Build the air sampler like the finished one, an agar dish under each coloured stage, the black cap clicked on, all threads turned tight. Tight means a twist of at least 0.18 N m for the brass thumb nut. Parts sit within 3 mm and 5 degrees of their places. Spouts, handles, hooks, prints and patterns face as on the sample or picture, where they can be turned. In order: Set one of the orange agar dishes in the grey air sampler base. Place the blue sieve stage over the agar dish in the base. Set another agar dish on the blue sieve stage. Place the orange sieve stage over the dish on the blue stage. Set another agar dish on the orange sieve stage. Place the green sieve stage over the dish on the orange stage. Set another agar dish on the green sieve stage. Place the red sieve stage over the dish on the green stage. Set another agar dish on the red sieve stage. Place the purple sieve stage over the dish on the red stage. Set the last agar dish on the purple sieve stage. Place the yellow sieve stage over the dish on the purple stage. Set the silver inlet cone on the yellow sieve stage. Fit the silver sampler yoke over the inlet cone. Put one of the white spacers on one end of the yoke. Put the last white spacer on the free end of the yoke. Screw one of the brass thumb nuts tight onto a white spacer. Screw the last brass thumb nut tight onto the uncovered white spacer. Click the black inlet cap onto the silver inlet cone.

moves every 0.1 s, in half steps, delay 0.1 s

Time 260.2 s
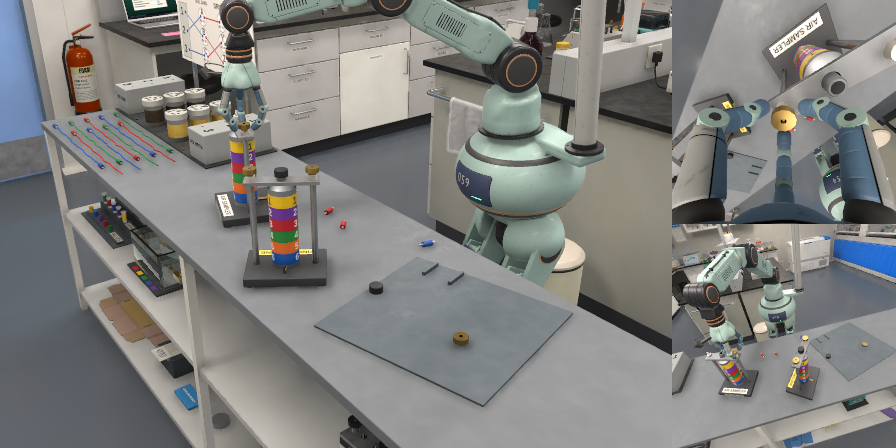C526 R443636660500600500557500582038t500474646i523513646m477514646e527565677

R499502499500390500500
R500500500500390500500
R500500500500390500500
R500500500500388500500
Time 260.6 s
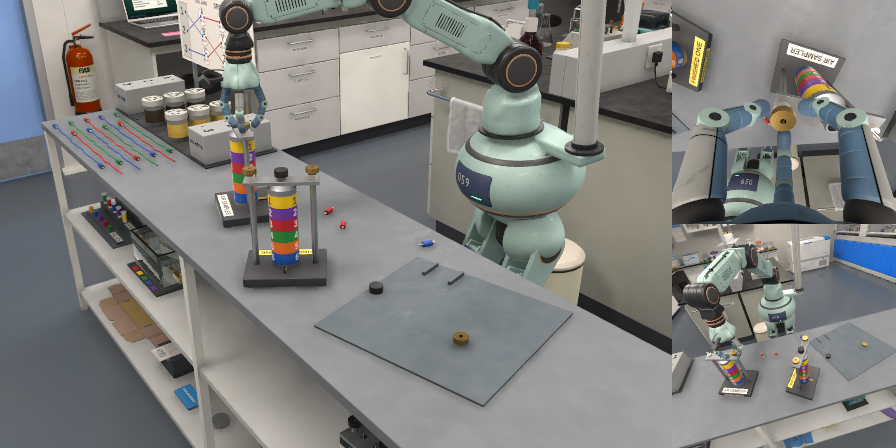C526 R443636660500600500477500597038t500474646i523513646m477514646e527565677

R500500500501388501500
R501500499501390501500
R501500499500390500500
R500500500501390499500
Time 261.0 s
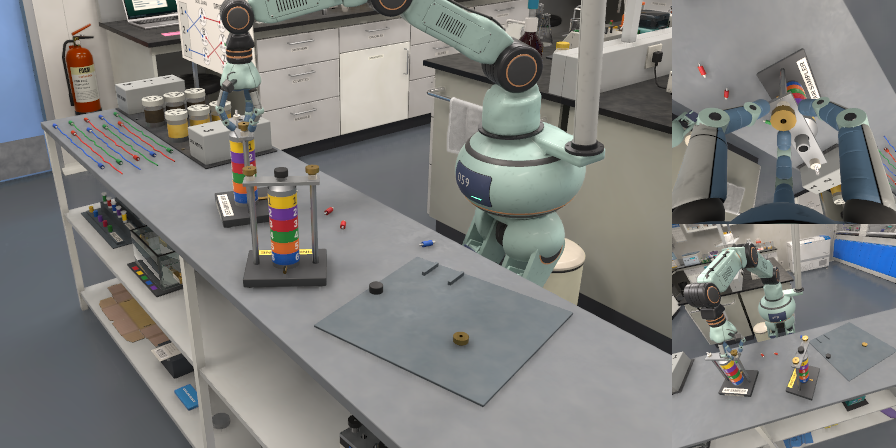C526 R443636660500600500412500547038t500474646i523513646m477514646e528565677

R500500500501390499500
R500500500500390500500
R500500500500390500500
R500500500501390501500
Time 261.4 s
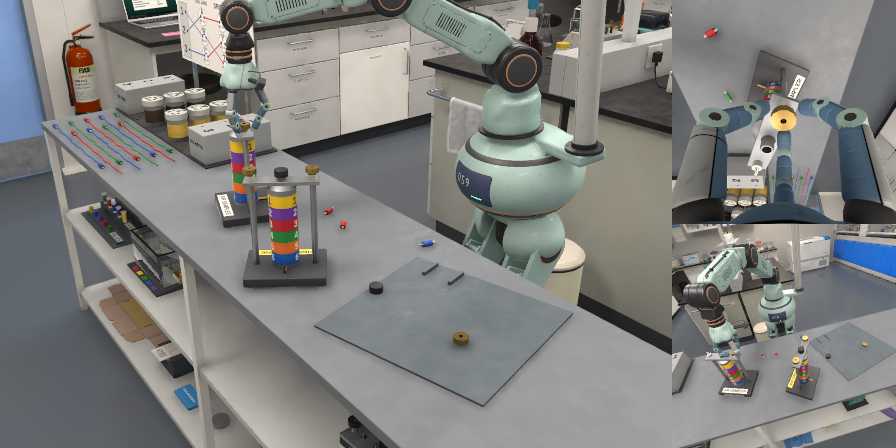C526 R443636660500600500406500466038t500474646i523513646m477514646e527565677

R500502500503390500500
R500500500501390499500
R500502500501390499500
R500500500500388500500
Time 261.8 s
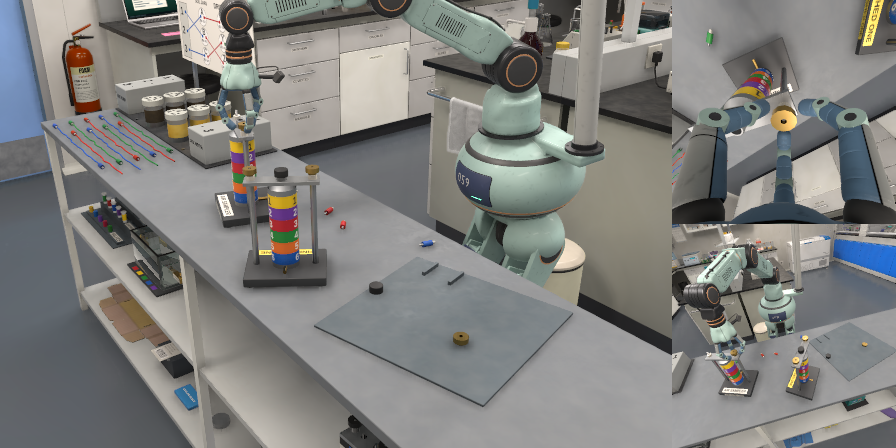C526 R443637660500600500461500408038t500474646i523513646m477514646e527565677

R501500499500388500500
R500500500501390501500
R500500500501390501500
R500500500500388500500
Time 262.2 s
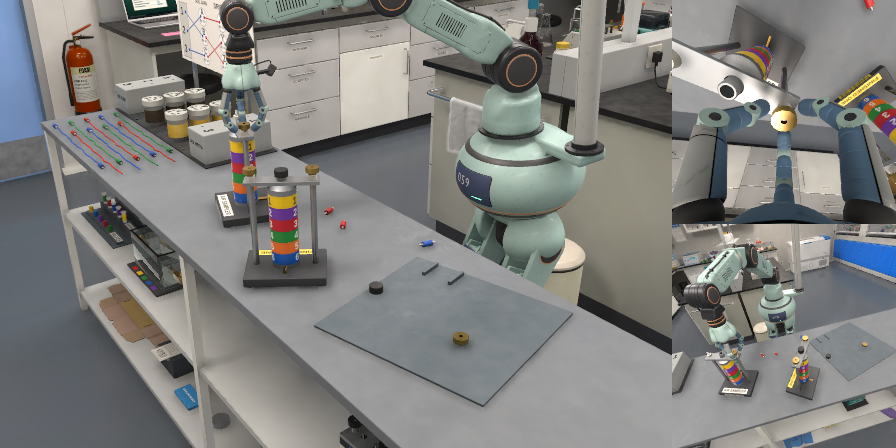C526 R443637660500600500543500410038t500474646i523513646m477514646e527565677

R500500500501390499500
R500500500503390500500t500505500i496498500m504498500
R501500499501388501500
R501500499500398500500t500505500m504498500
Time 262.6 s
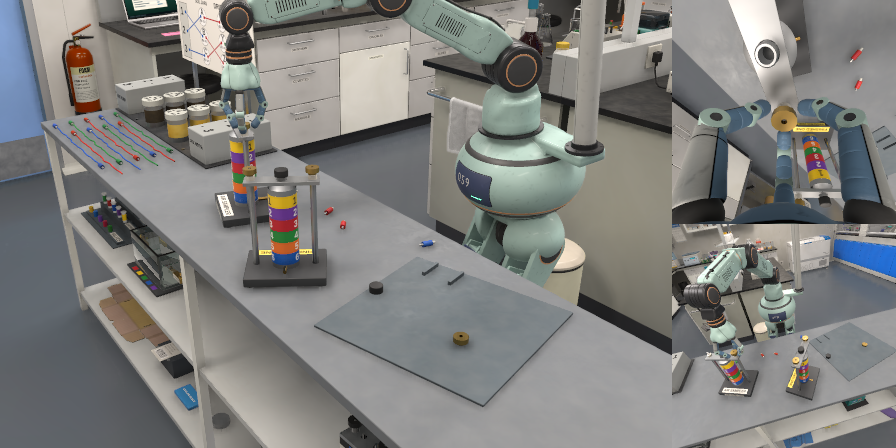C526 R443637660500600500592500462034t500476647i522512646m478513646e527565677

R500500500500438500500t500505500i496498500m504497500
R500502500500478500500t500499500i496498500m504497500
R500500500t500499500i496498500m504497500
Rt500502500i500499500m501500500
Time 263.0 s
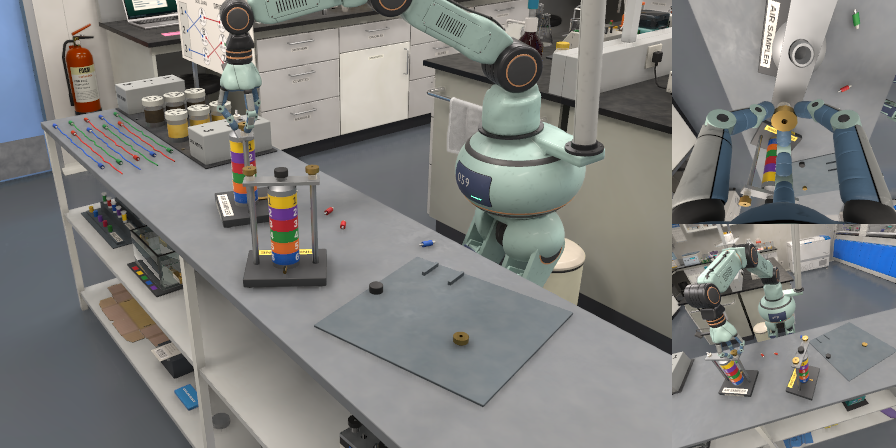C526 R443637660500600500600500500026t500478647i518511647m482510647e527565677

R500500500500508500500t500508497i493496496m507496496
R500500500500548500500t500514494i486492492m514492492
R500500500500588500500t500516492i481489489m519489489
R500500500500608500500t500515493m518490490
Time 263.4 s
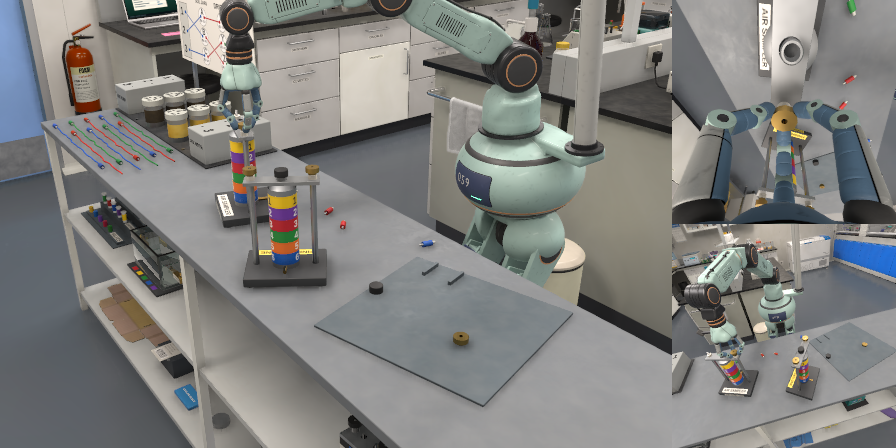C526 R443637660500600500594500466022t500481646i517510646m484509646e527565677

R501498501497610500500
R501498501497610500500i481490490m517491491
R501498501500612500500
R503498500500610500500
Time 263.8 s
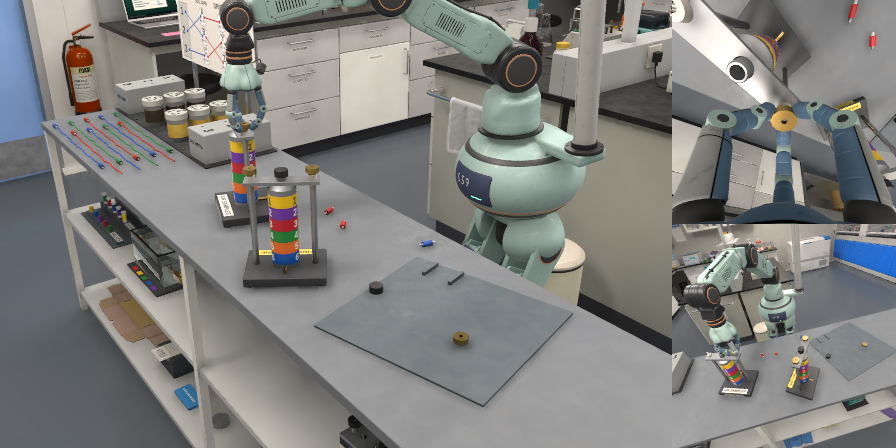C526 R443637660500600500537500407022t500481646i517510646m484509646e527565677

R501500499500608500500
R501500499499610499500
R501498499497610500500
R501498499499612501500
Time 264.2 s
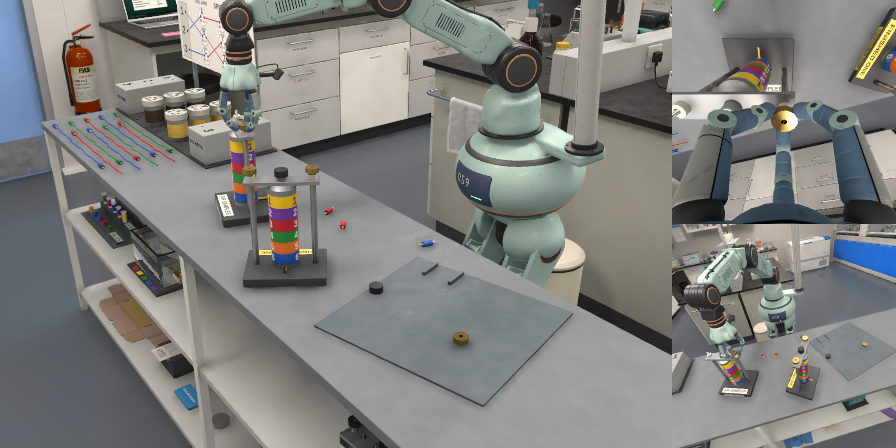C526 R443637660500600500457500410022t500481646i517510646m483509646e527565677

R501498499500612500500
R501500499499612499500
R501500499497610500500
R501498499499610501500i483490490m519492490
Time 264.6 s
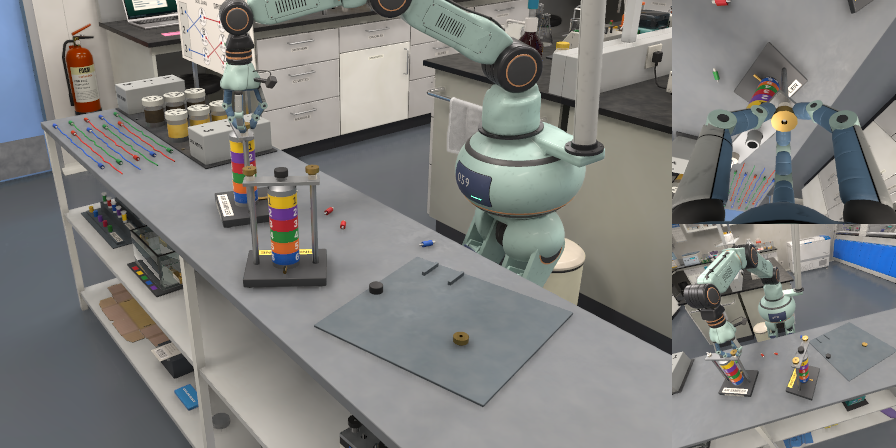C526 R443637660500600500404500472022t500481646i516510646m483509646e527565677

R500498497500610500500
R500500497500612500500
R500500497499612501500
R500498497499610501500
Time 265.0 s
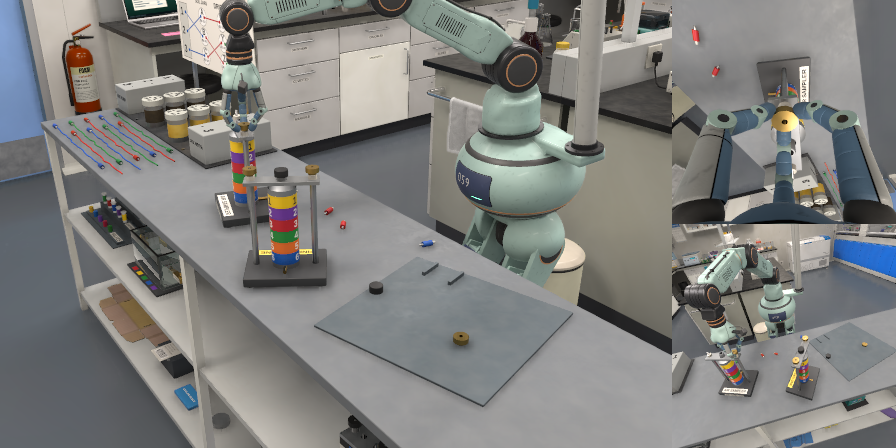C526 R443637660500600500415500553022t500481646i517510646m484509646e527565677

R499498499497610500500
R499500499499610501500
R499500499500610500500
R499498499500610500500
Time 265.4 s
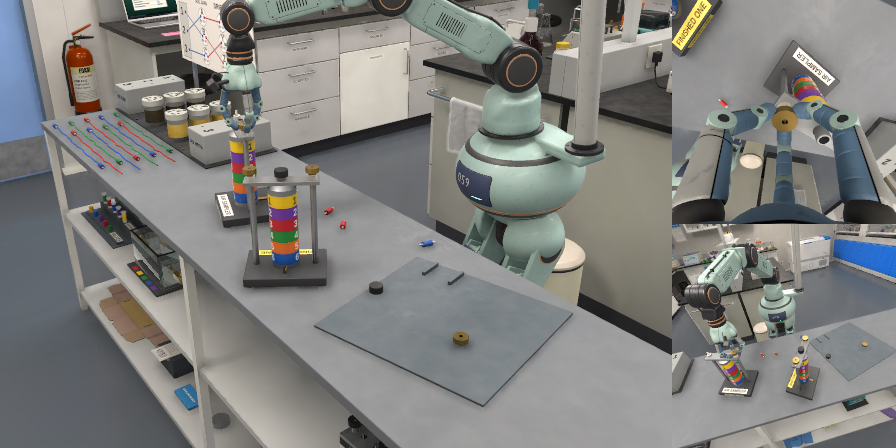C526 R443637660500600500482500598022t500482646i517510646m484510646e527565677

R497498500499612501500
R499500501499612501500
R499500501499610501500t500510496i486492493m514493493
R499500501500610500500t500504499i495497498m505498498
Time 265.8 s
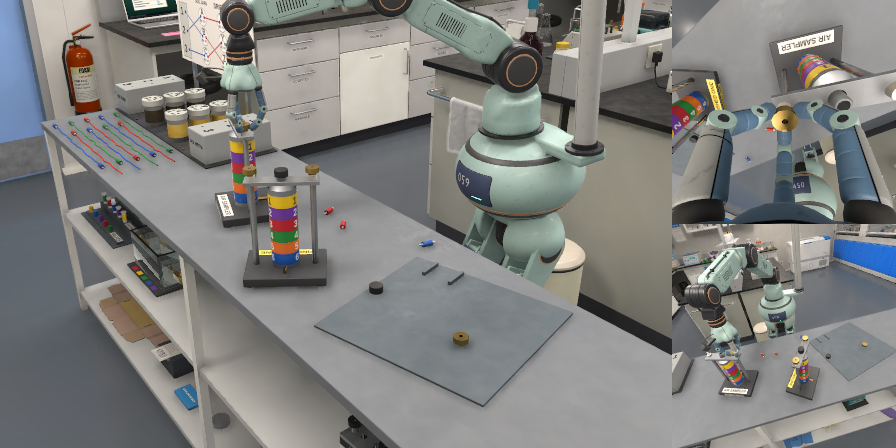C526 R443637660500600500561500579022t500481646i517510646m484510646e527565677

R500498500500604500500t500499500i501501500m499501500
R500500500500566500500t500497500i503502500m497502500
Rt500495500i504503500m496502500
Rt500494500i505503500m494503500
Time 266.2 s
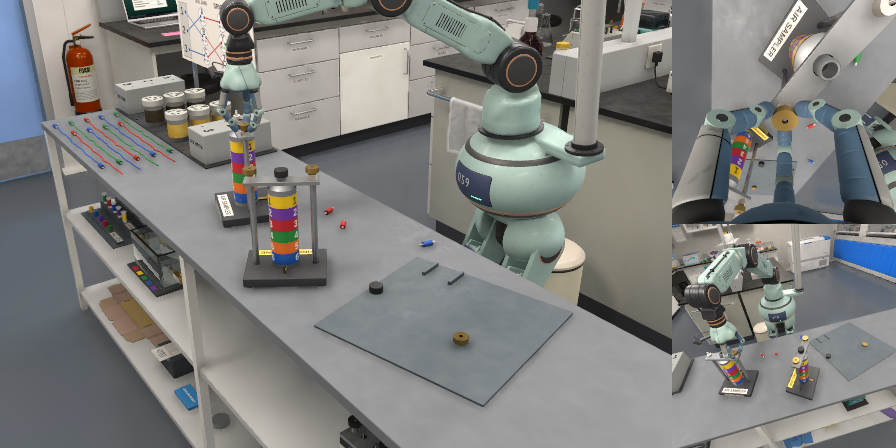C526 R443637660500600500591500541029t500478646i520512646m481511646e527565677

Ri503502500
R500500500500492500500m497501500
R500500500500454500500
R500500500500412500500
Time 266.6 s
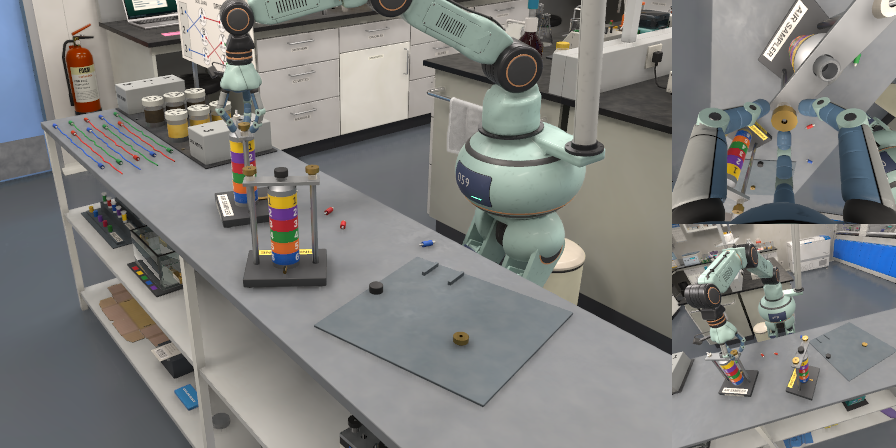C526 R443637660500600500584500554038t500473647i523514646m477513646e527565677

R500500500500394500500
R500500500500388500500
R500500500500390500500
R500500500501388499500
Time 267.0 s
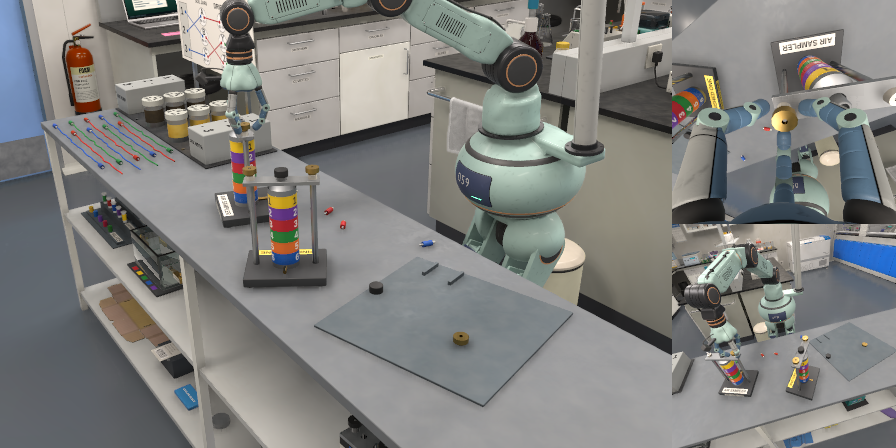C526 R443637660500600500518500598038t500473647i523514646m477513646e527565677

R500500500503390500500
R500500500501390501500
R500498500500388500500
R500500500500388500500
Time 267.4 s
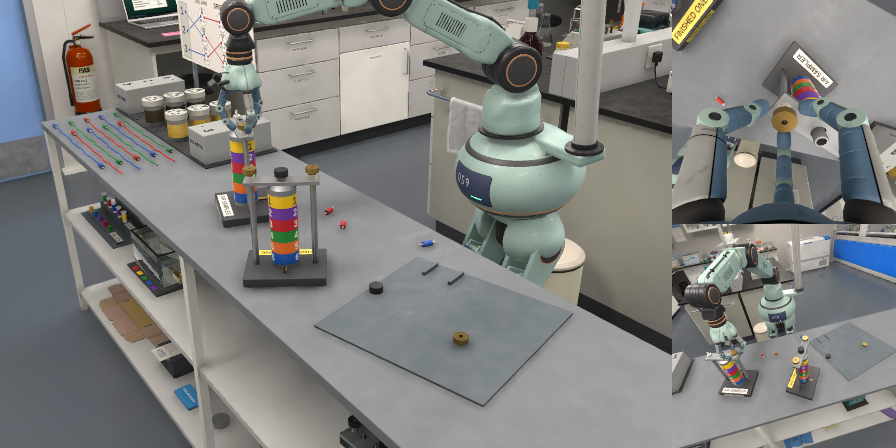C526 R443637660500600500439500580038t500473647i523514646m477513646e527565677

R499500501500390500500
R500500500501390499500
R500500500501390499500
R500500500500390500500
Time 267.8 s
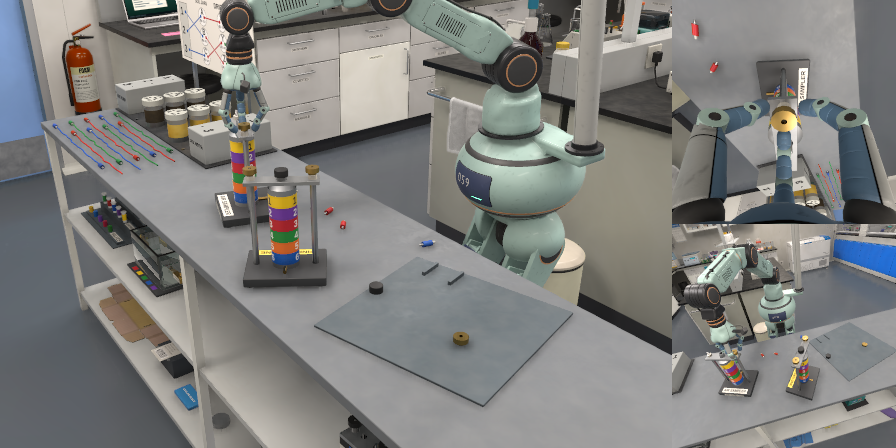C526 R443637660500600500400500508038t500473647i523514646m477513646e527565677

R500500500500390500500
R500500500501390501500
R500500500501390501500
R500500500501390499500
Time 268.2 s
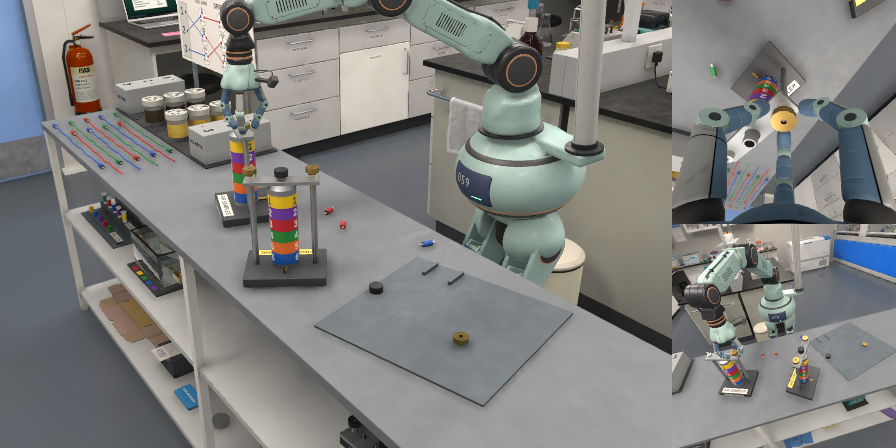C526 R443637660500600500427500432038t500473647i523514646m477513646e528565677

R500500500501388499500
R500500500500388500500
R500498500501390501500
R500500500501390501500
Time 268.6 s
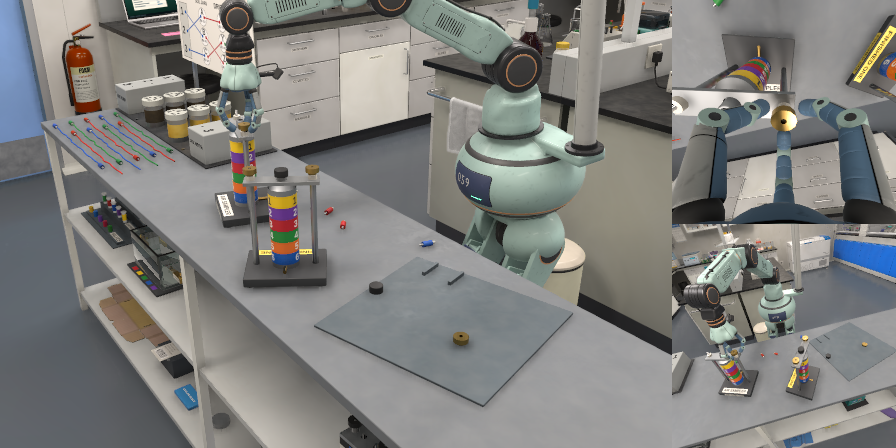C526 R443637660500600500503500400038t500473647i523514646m477513646e527565677

R500500500500390500500
R500500500501390499500
R500500500503390500500
R500500500501390501500t500505500i496498500m504498500
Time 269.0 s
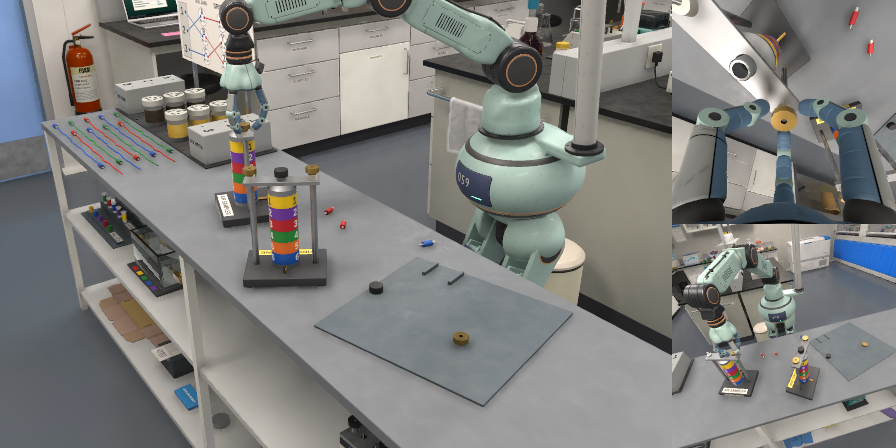C526 R443637660500600500569500428038t500473647i523514646m477513646e527565677

R500500500500390500500
R501500501500398500500t500505500i496498500m504498500
R500500500500436500500t500505500i496497500m504498500
Rt500505500i496497500m504498500
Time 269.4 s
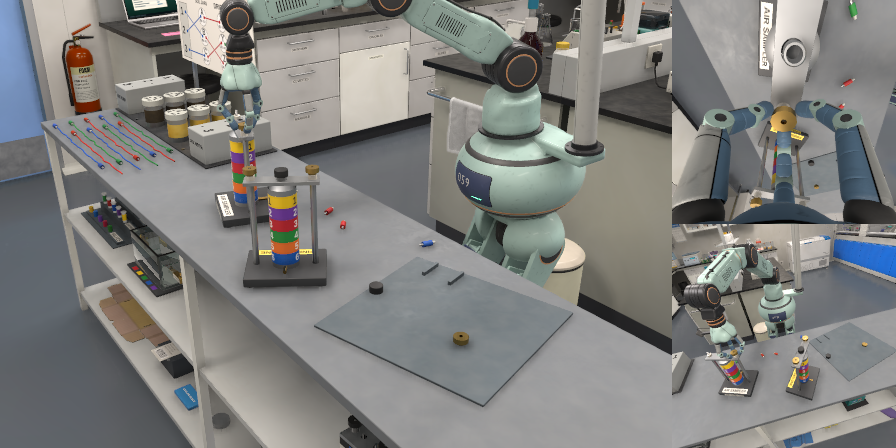C526 R443637660500600500600500498027t500479647i519511646m481511646e527565677

Rt500503500m504498500
Rt500503498i497498498m503498498
R500502500500508500500t500509495i489494494m510494494
R500502500500546500500t500515493i483490490m517490490
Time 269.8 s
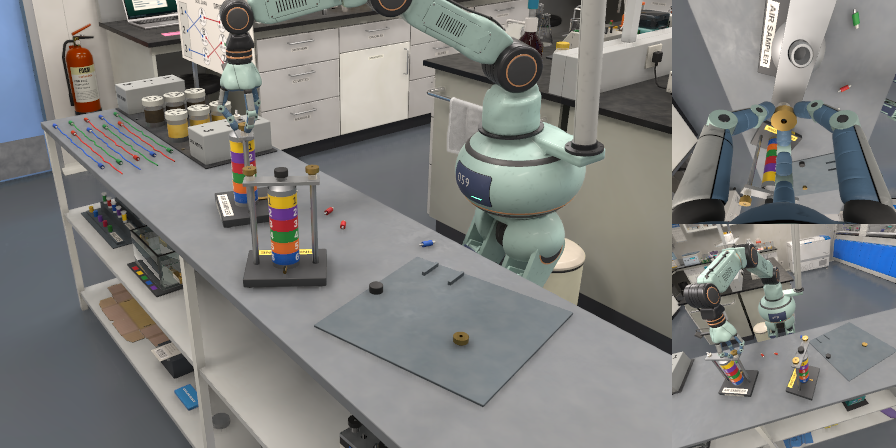C526 R443637660500600500600500497024t500481646i517510646m483510646e527565677

R500500500500588500500t500515493i482489490m518489490
R500500500500608500500
R500500500500610500500
R500498500499612501500m516488491
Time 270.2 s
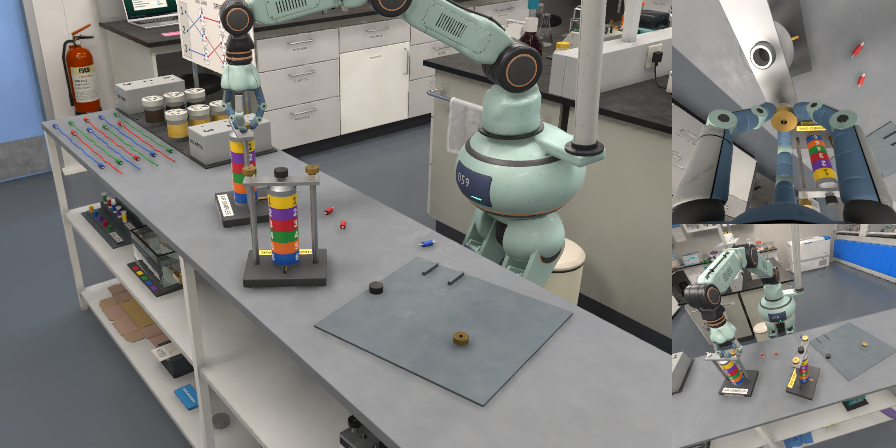C526 R443637660500600500572500431022t500481646i517510646m484511646e527565677

R500498500499612501500
R500500500499610499500
R500500500499610499500
R500500500500612500500
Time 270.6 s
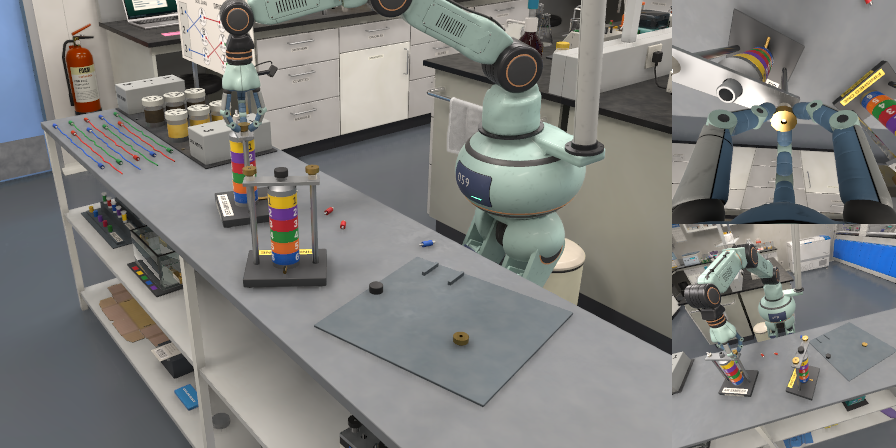C526 R443637660500600500497500400022t500481646i517510646m484510646e527565677

R500500500499610501500
R500500500499610501500
R500500500499612499500
R500500500499610499500
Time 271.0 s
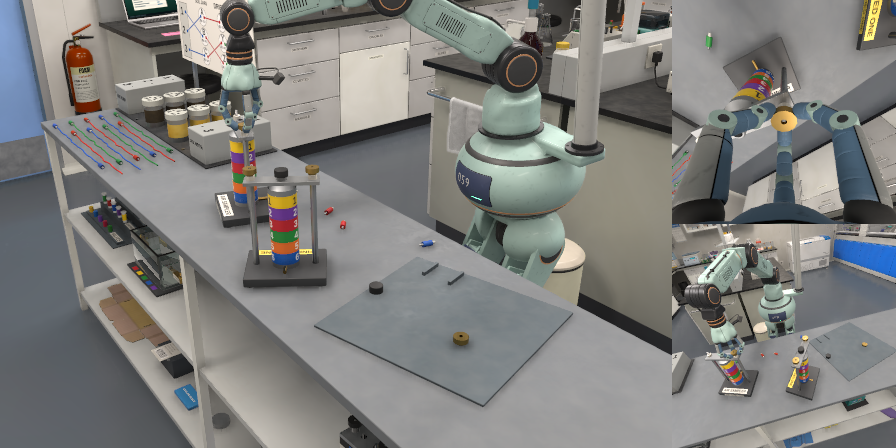C526 R443637660500600500423500436022t500481646i516510646m484510646e527565677

R500500500499610501500
R500500500499610501500
R500500500497610500500
R500500500499610499500
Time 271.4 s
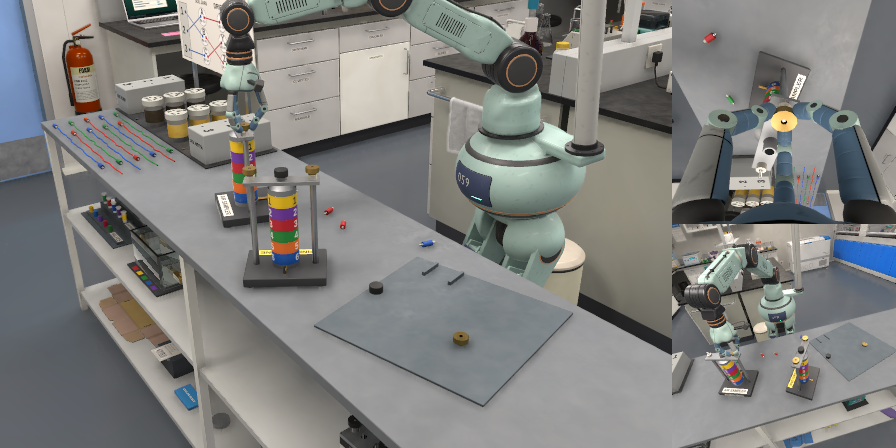C526 R443637660500600500401500514022t500481646i516510646m484510646e527565677

R500500500500610500500
R500500500500610500500m515487490
R500500500499610501500
R500500500499612501500
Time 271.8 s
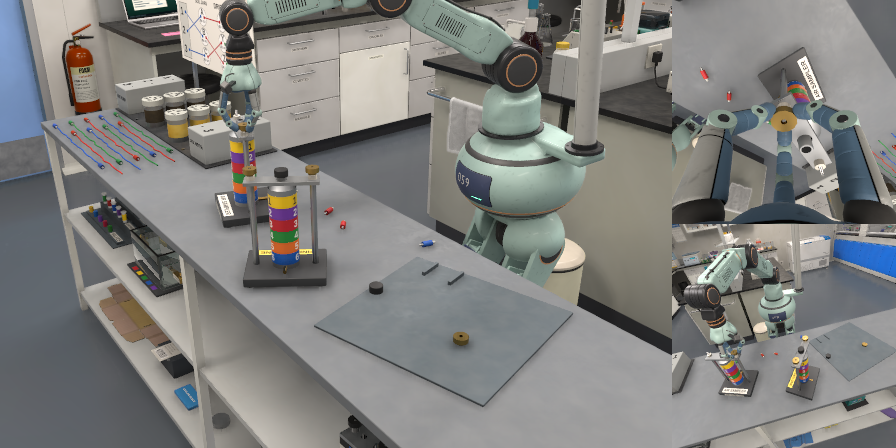C526 R443637660500600500444500583022t500481646i516510646m483510646e527565677

R500498500500610500500
R500500500500610500500
R500500500499610501500
R500498500499612501500
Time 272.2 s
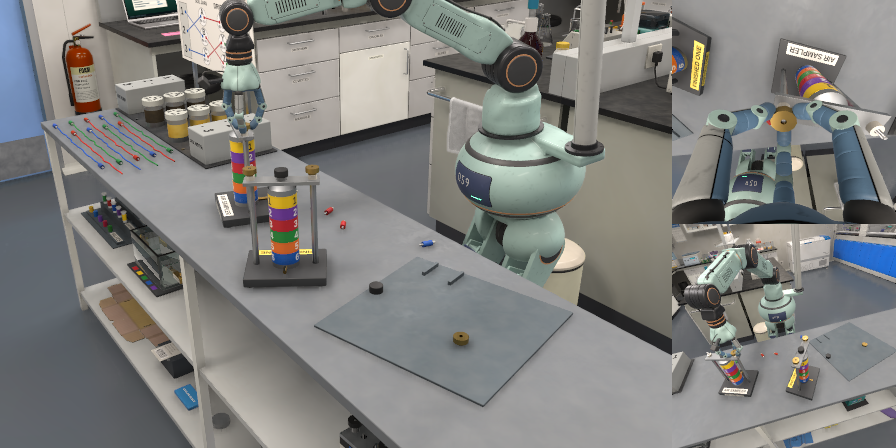C526 R443637660500600500523500597022t500481646i516510646m483510646e527565677

R500500500500612500500t500511495i488492493m512491493
R500500500500612500500t500504498i496497498m504497498
R500500500500604500500t500499500i501501500m499500500
R500500500500564500500t500497500i503502500m497501500
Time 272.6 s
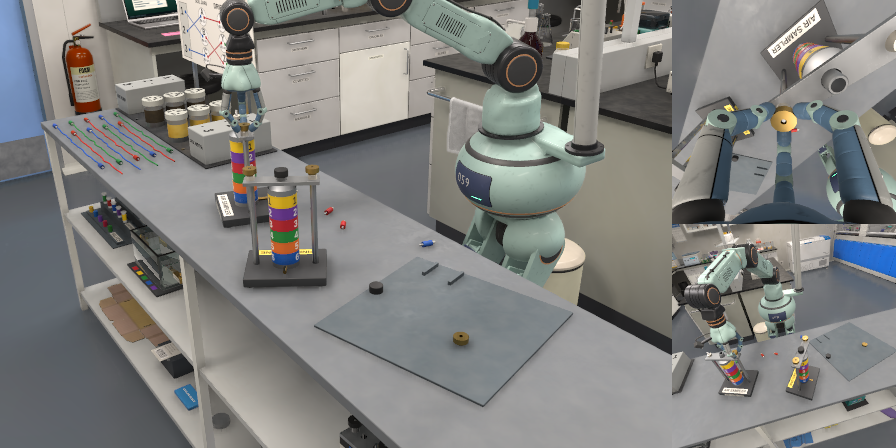C526 R443637660500600500587500550025t500480646i517510646m482511646e527565677

R500500500500524500500t500495500i504503500m496502500
Rt500494500i505503500m495502500
Ri504502500
R500500500500492500500t500498500
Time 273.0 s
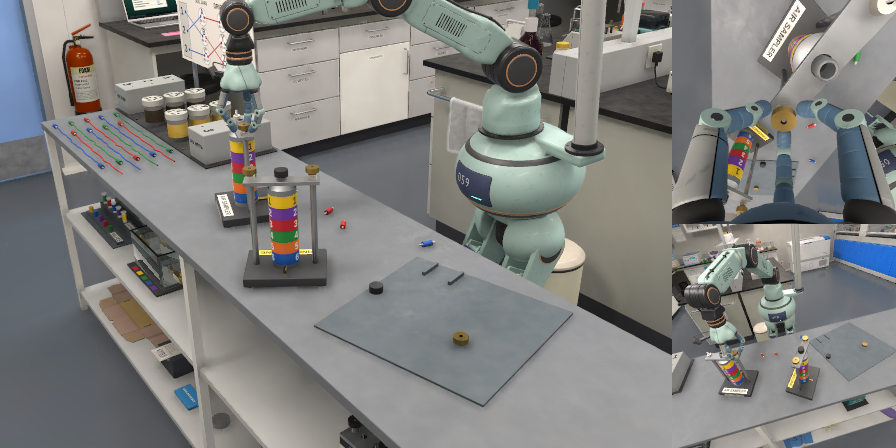C526 R443637660500600500592500540036t500474646i522513646m478513646e527565677

R500500500500452500500
R500500500500412500500
R500500500500394500500i500500501
R500500500500390500500
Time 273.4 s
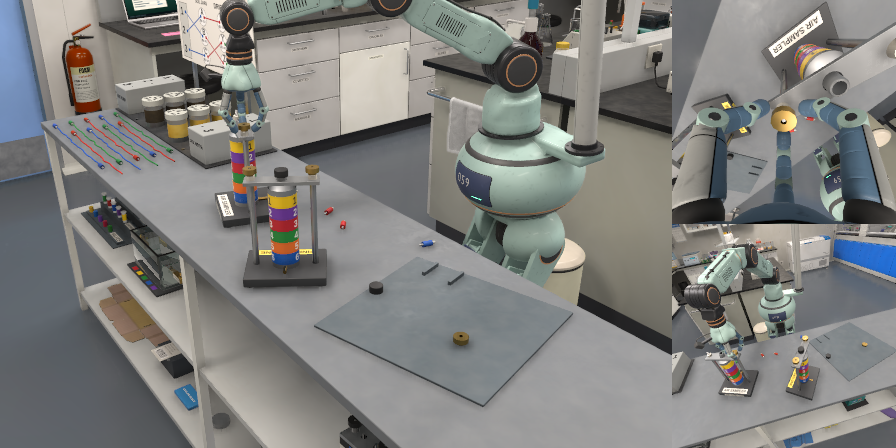C526 R443637660500600500557500582037t500473646i523514646m477513646e527565677

R500500500500388500500
R500500500501388501500
R500500500501388501500
R500500500501390499500
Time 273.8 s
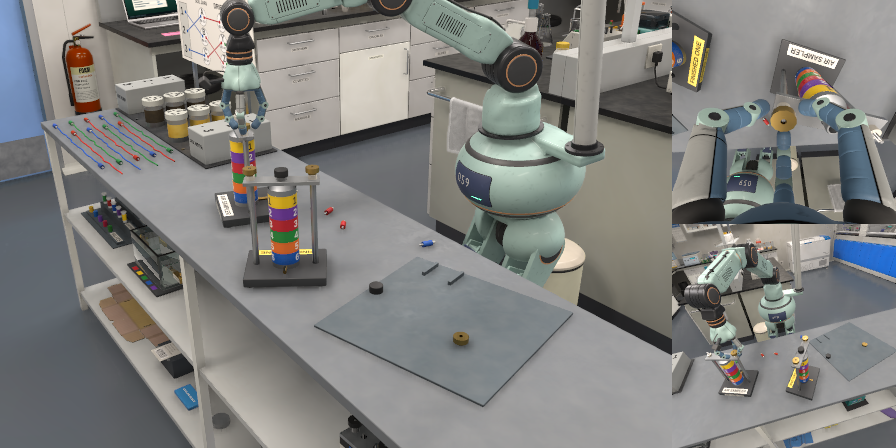C526 R443637660500600500487500599037t500473646i523514647m477513646e528565677

R500500500501390499500
R500500500500390500500
R500500500500390500500
R500500500500388500500
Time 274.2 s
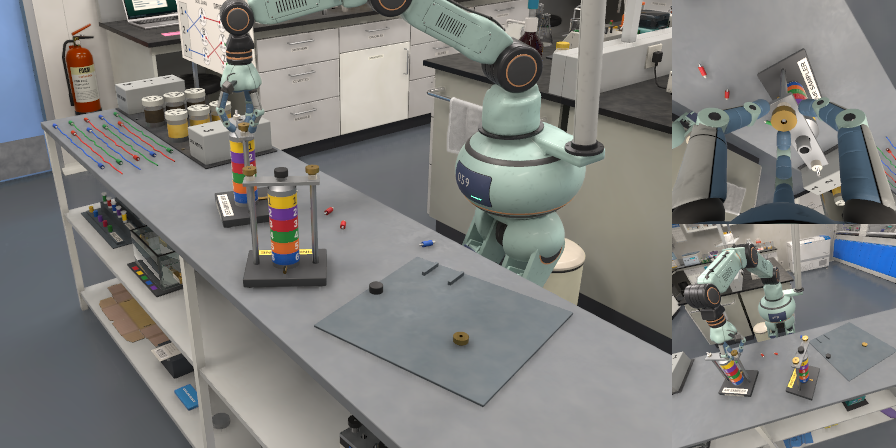C526 R443637660500600500412500548037t500473646i523514647m477513646e527565677

R500500500501390501500
R500500500501390501500
R500500500501390499500
R500500500501390499500
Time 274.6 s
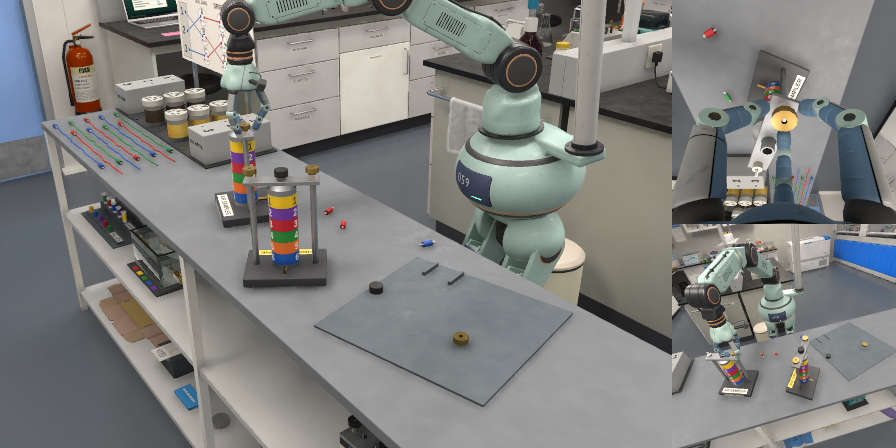C526 R443637660500600500406500467037t500473646i523514647m477513646e527565677

R500500500500390500500
R501500499501388501500
R500500500501388501500
R500500500501390499500
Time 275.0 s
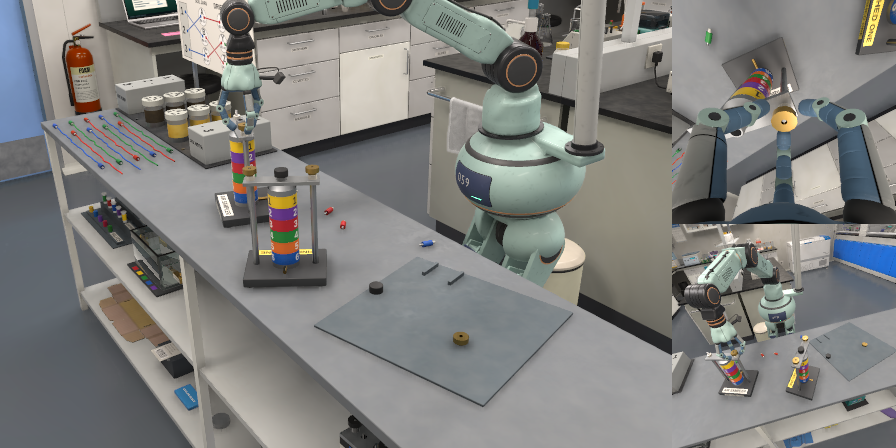C526 R443637660500600500462500408037t500473646i523514647m477513646e528565677

R500500500501390499500
R500500500501390501500
R500500500501390501500
R500500500501390499500
